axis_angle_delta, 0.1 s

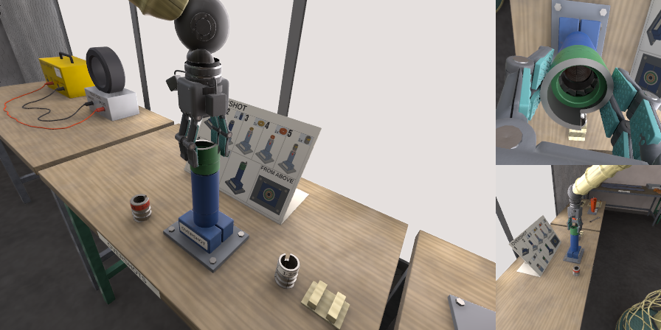R 640 -535 260, 1 1 -100, 82 -57 0, 62. Camera 209 -712 520, 83 16 -53, 23 -97 7

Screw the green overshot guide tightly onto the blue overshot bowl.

position: 0.0 0.0 -0.2; rotation: 0.00 0.04 -1.00 27.5; gripper: 5.0
